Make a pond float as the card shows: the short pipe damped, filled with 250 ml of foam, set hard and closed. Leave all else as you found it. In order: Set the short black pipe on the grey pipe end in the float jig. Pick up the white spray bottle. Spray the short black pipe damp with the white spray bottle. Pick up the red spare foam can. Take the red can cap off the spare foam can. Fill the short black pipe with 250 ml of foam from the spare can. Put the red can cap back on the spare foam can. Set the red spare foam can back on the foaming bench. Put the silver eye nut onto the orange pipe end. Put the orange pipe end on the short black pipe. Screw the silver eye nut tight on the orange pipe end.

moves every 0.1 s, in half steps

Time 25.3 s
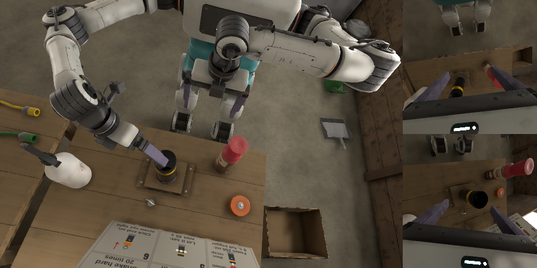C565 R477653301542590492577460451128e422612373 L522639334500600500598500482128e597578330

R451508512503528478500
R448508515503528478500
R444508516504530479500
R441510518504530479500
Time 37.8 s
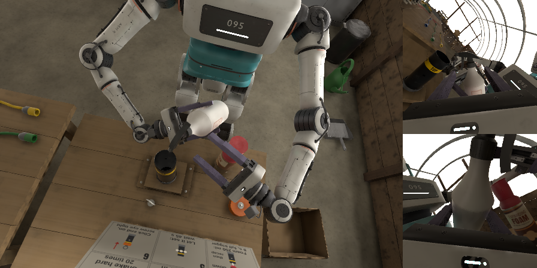C565 R531655338591461513535558426086e428650384 L517645306424500565533413538088e603638328

L485500514
L470500526
L459500535
R500498500 L455500537
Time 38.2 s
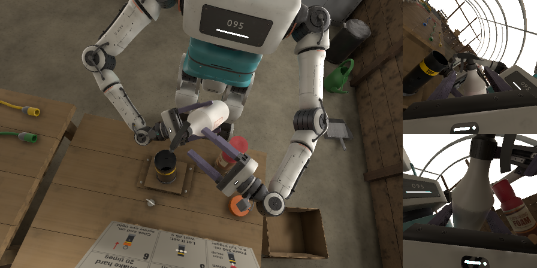C565 R531655338590460515537555426086e430651383 L511645311424500565533413538088e604641329

L459500535
L462500532
L468500527
L476500521
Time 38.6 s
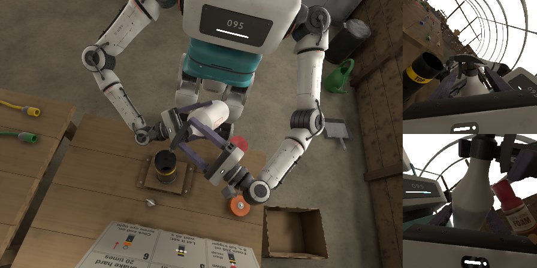C565 R531655338590460515537556426086e430651383 L503645318424500565533413538088e603644331

L478500517
L479500516
L489500511
hold
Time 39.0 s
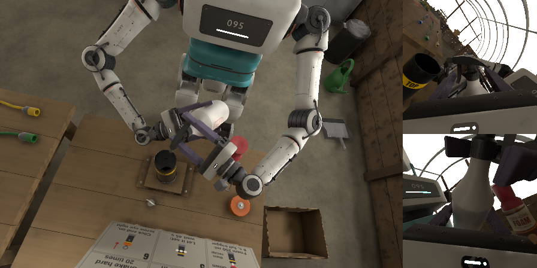C565 R531655338590460515537556426086e429651383 L499645322424500565533413538088e602645331

hold
L500500500500500500460
L500500500500500500460
L500498500500500500460
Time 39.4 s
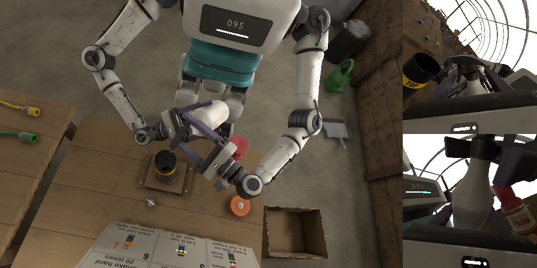C565 R531655338590460515537556426086e429651383 L499645322424500565533413538088e603645331

hold
L500498500500500500469
hold
R500498500498500501500 L500502500
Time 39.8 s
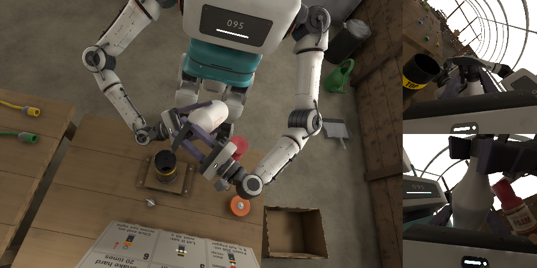C565 R531655338590459515538556426086e430651383 L499644321424500565533414538051e602645331

hold
hold
hold
hold
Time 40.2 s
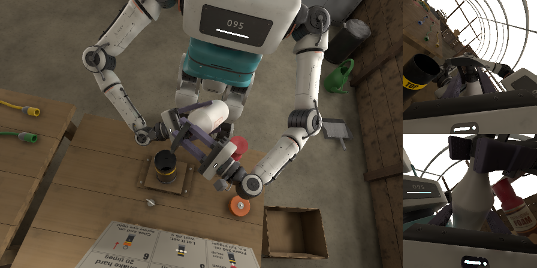C565 R531655338590459515538556427086e430651383 L499644322424500565533414538045e602645331

hold
L503502500502500499531
hold
hold
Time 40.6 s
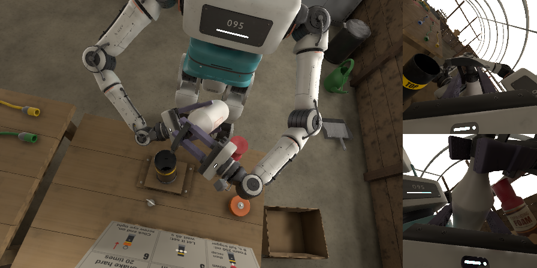C565 R531655338590459515538556427086e430651383 L499644322424500565533414538045e602645331

hold
hold
hold
hold
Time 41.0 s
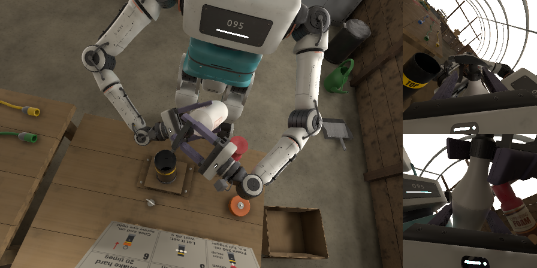C565 R531655338590460515537555426086e430651383 L499645322424500565533413538076e603645331

L500498500500500500462
hold
hold
hold
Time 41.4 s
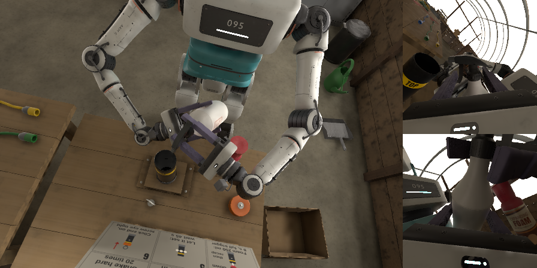C565 R531655338590460515537555426086e430651383 L499645322424500565533413538072e603645331

hold
R500498500500500500504
L502502499
hold
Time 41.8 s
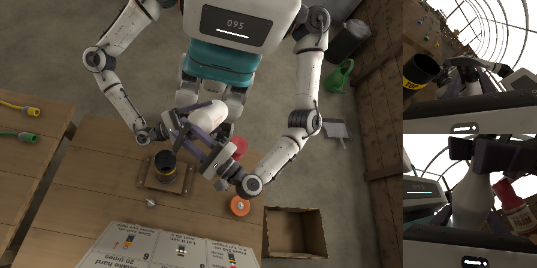C565 R531655338590459516539556427086e430651383 L499645322424500566533414538044e602645331

L502502499502498499532
hold
hold
hold
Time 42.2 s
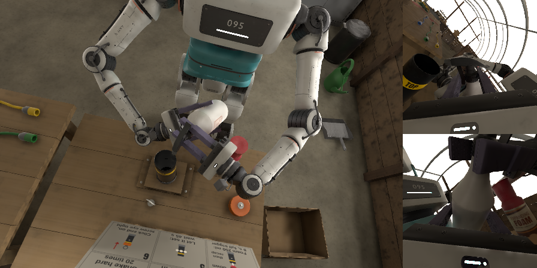C565 R531655338590459516539556427086e430651383 L499645321424500565533414539051e602645331

hold
hold
hold
hold
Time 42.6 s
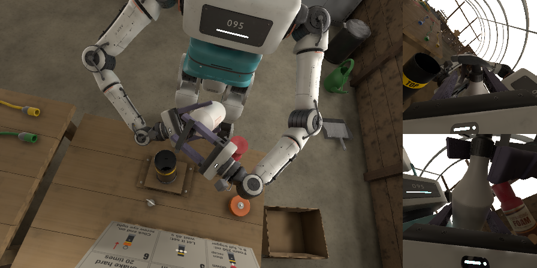C565 R531655338590460515537555426085e430651383 L499645322424500565533413538076e603645332

L498500501500500500462
hold
hold
hold
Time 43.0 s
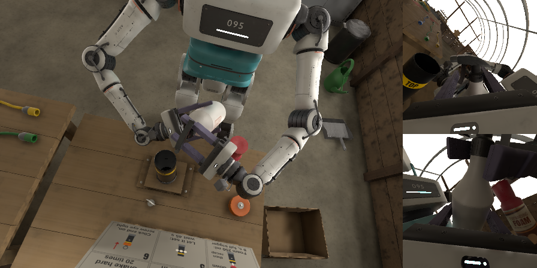C565 R531655338590460515537556426086e430651383 L499644322424500565533414538059e603645332

hold
hold
L503502498502500499531
hold
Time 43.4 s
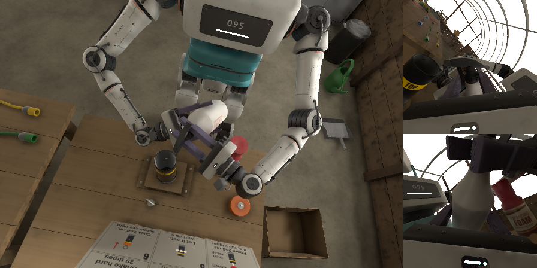C565 R531655338590459516539557427085e430651383 L498644322424500565533414538045e602645332

R497498500496504501504
hold
hold
hold
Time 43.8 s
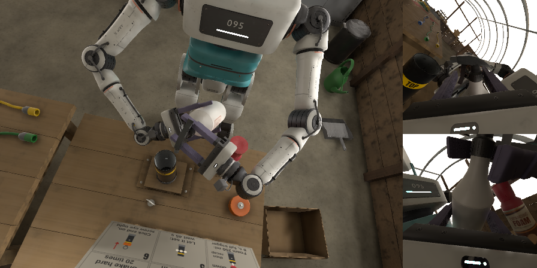C565 R531655338590460515537555425085e429651383 L499645322424500565533414538076e603645332

hold
L500498500500500500462
hold
hold
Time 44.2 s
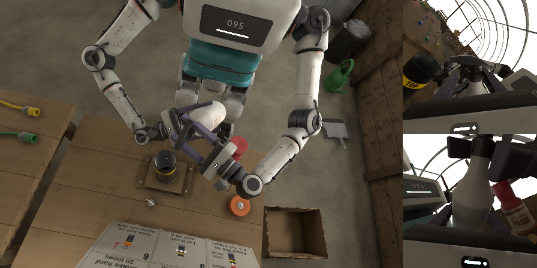C565 R531655338590460515537555425085e429651383 L499645322424500565533413538064e603645331

hold
L502506499
hold
L502504499502500496532
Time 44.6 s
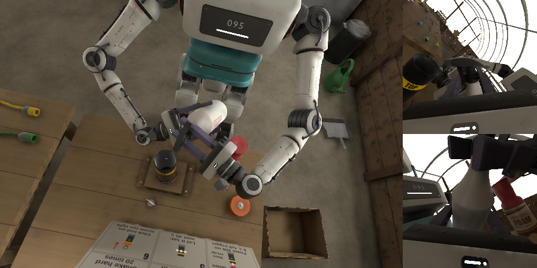C565 R531655338590458515538556427085e430652383 L499644322424499565534414539044e602645331

hold
hold
hold
hold
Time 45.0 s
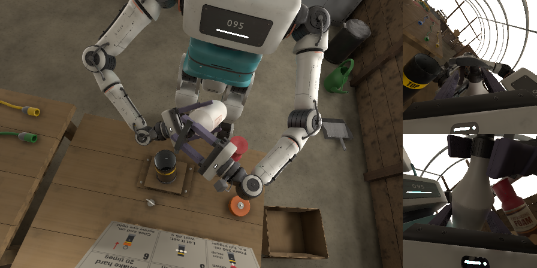C565 R531655338590460515537555425085e429651383 L499645321424500565533414538076e602645331

hold
hold
hold
L500500500500500500462
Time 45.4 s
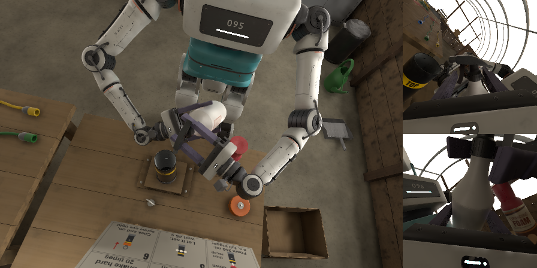C565 R531655338590460515537555425085e429651383 L499645321424500565532413538076e602645331

hold
hold
hold
hold
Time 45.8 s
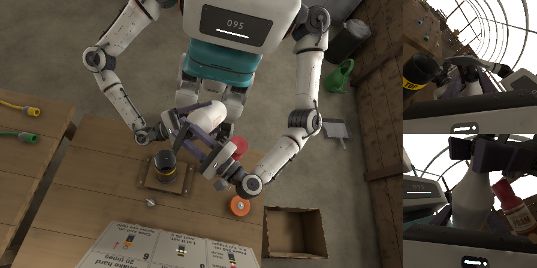C565 R531655338590459515538556426085e430652383 L499644322424500565533414538045e602645331

L502502499
L502502499502498499531
R500498500
L502502499
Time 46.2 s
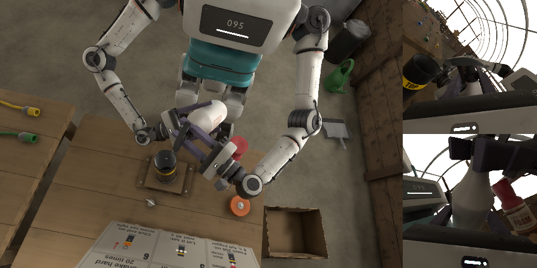C565 R531655338590458515539556427085e430651383 L499645322424500565534414539047e602645332

hold
R499500498500500500500
hold
hold
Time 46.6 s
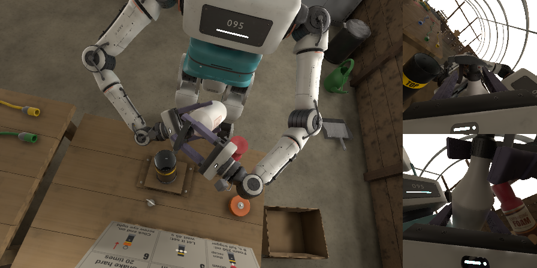C565 R531655338590460515537555425085e430651383 L499645321424500565533414538076e603645332

hold
L498500501500500500462
hold
hold
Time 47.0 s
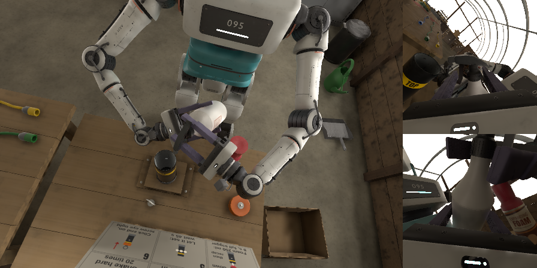C565 R531655338590460515537555426085e430651383 L499645322424500565533413538076e603645332

hold
hold
L500502500
R501498502
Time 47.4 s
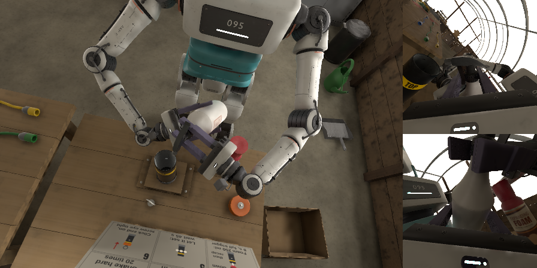C565 R531655338590458515539556427085e430652383 L499644322424499565533414538045e603645332

hold
L502502499500500497540
L502502499500500497540
L502502499502500496540
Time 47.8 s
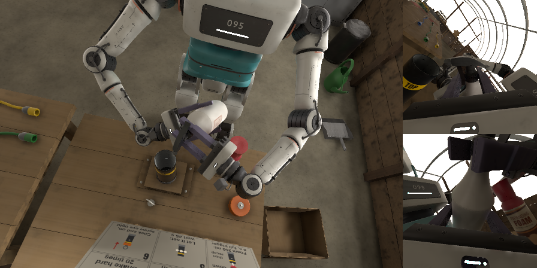C565 R531655338590458515539556427085e430652383 L499644322424499565534414539044e602645332

L502502499502500496540
L503498500502500499534
hold
hold
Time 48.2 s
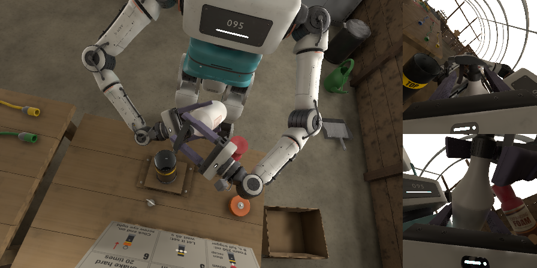C565 R531655338590460515537555425085e430651383 L499645322424500565533414538084e603645332

hold
hold
hold
hold
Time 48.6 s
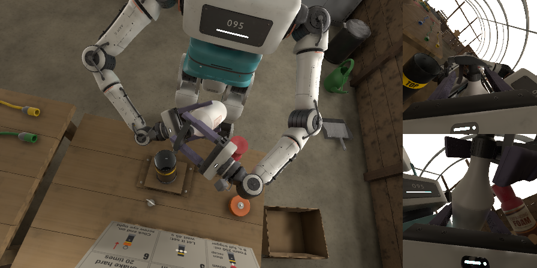C565 R531655338590460515537555426085e430651383 L499645322424500565533414538088e603645332

R500498500
hold
hold
L519500482e506488495
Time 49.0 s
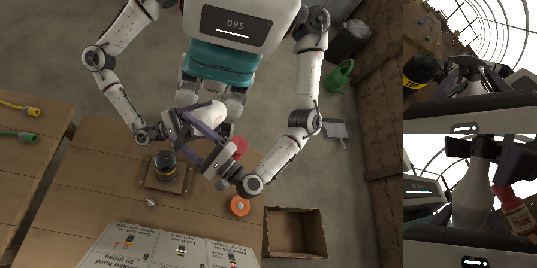C565 R531655338590460515537555426085e430651383 L499645322424500565533414538088e603645332

L541500465e511482491
L556500454
R497500500 L558500450
R477502493499506506500 L550498456
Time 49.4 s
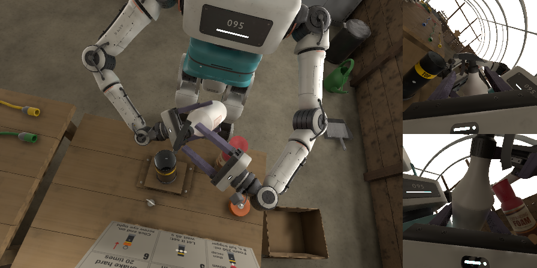C565 R531655338590460515537555426085e430651383 L510645312424500565533414538088e605641330

R451506485497514512500 L537498469
R426510479494520518500 L519500485
R415514475493524521500 L505500496
R409516472494526522500
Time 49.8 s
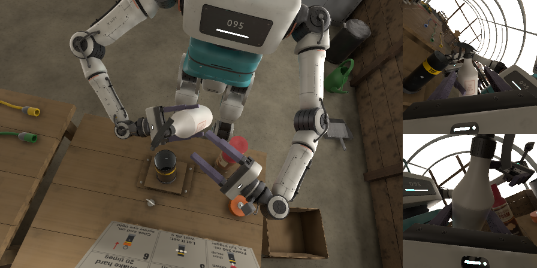C565 R516658334596472503518556419085e419644392 L515645308424500565533414538088e604639329

R410516469497526522500e456452547 L500500500
R413518469497526522500e463454544
R413518466494526522500e472462542
R412520465496526524500
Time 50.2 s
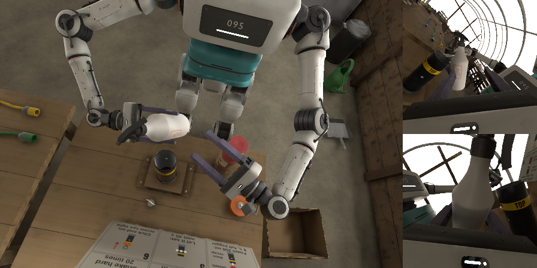C565 R496662326598489483491554416085e411635402 L515645308424500565533414538088e604639329

R411522463497528522500
R411522460497528522500
R410522459496526524500
R406520457496526524500
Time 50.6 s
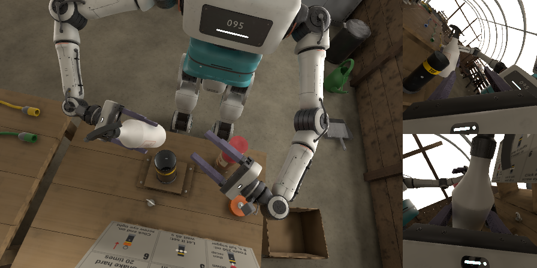C565 R476667318593506463465548419085e408629409 L515645308424500565533414538088e604639329

R404520455497526522500
R403522454497528522500
R405522452494528522500
R402520452496526524500
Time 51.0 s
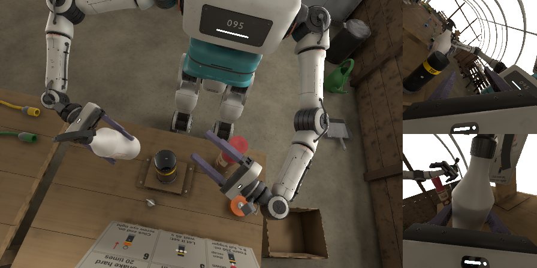C565 R454672307581520444441536428085e407626412 L515645308424500565533414538088e604639329

R402520452496526524500e498490494
R402518452496526524500
R403520454496526524500
R407522456496526524500
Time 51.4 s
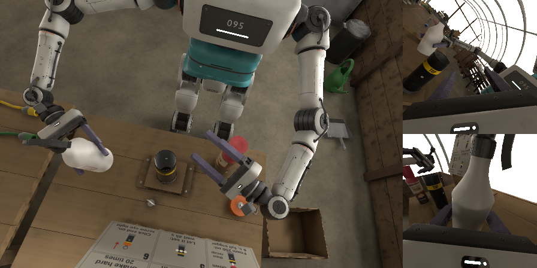C565 R432677297564532430423522440085e407625411 L515645308424500565533414538088e604639329

R414524458495526526500
R427526465496524528500
R445528475496522524500
R466538486497514515500
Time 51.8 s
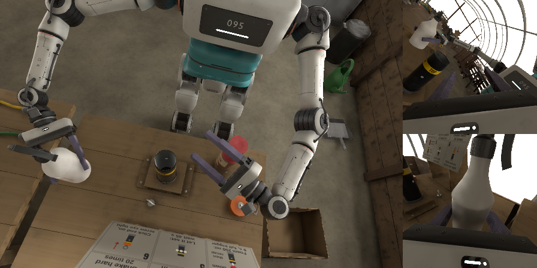C565 R416683289542539418411503455085e407626410 L515645308424500565533414538088e604639329

R486544495501506507500
R496542498
R502534499498502501540
R501518502500500500540
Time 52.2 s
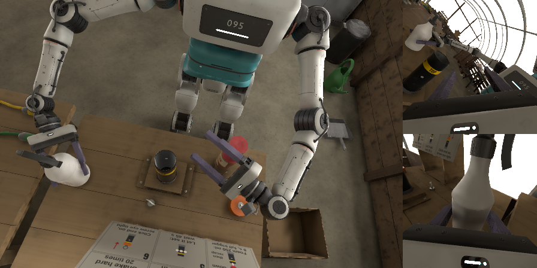C565 R414691288539540417409500458085e409631408 L515645308424500565533414538088e604639329

R501510504503500500540
R503506500501500502535
hold
R498500501
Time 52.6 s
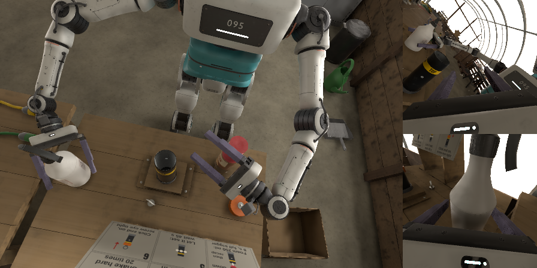C565 R414693288538540417409499458128e409631408 L515645308424500565533414538088e604639329

hold
hold
hold
hold
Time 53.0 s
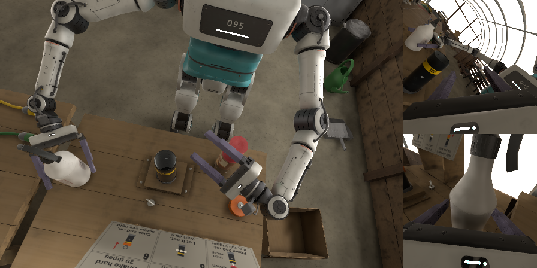C565 R414693288538540417409499458128e409631408 L515645308424500565533414538088e604639329

hold
R493486523
R484470545
R476458564
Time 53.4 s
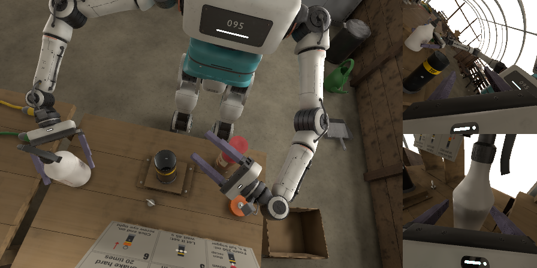C565 R412690293538541417409499458128e407628413 L515645308424500565533414538088e604639329

R475452572502500499494
R478448576
R486446574501498502494
R518442562501498502494
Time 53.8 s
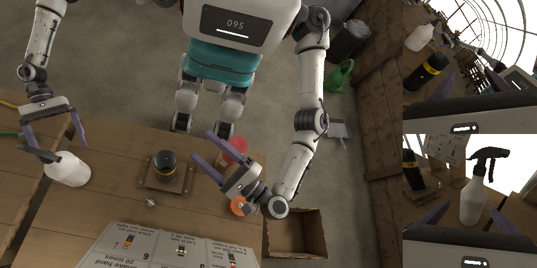C565 R407678309538542417409499458122e405616428 L515645308424500565533414538088e604639329

R552438548498496501500
R576446542494494499500
R588460541492492496500
R595474538491488495500e509482534
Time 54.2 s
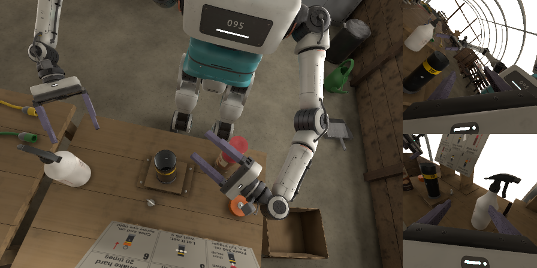C565 R422667320540539417411498455116e406604440 L515645308424500565533414538088e604639329

R600484534491486495500
R603492531491484492500
R603500529491484492500
R605504525491482492500
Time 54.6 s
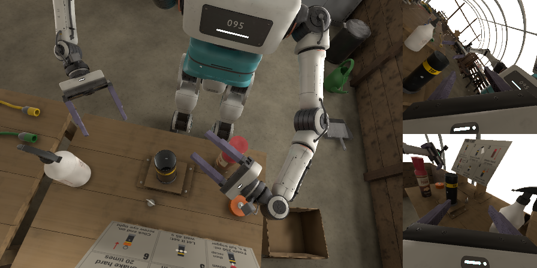C565 R445665327551531420416499446116e408603444 L515645308424500565533414538088e604639329

R606508522492480493500
R608510518494478495500
R607512513495478494500
R607514508496476495500
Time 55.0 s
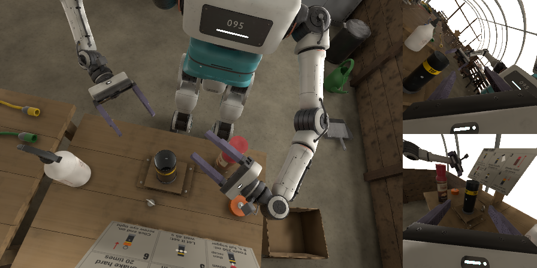C565 R469667331564524427425500434116e406608439 L515645308424500565533414538088e604639329

R606516503496474495500
R607514498498472497500
R606512493499472498500
R604510487500474500500
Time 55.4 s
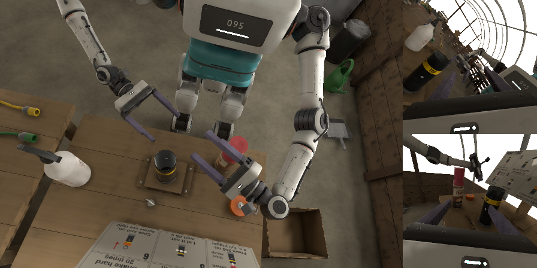C565 R490669331577521440438500421116e405618425 L515645308424500565533414538088e604639329

R603508483500478500500e510538411
R600506475500488500500
R595506469
R592504469
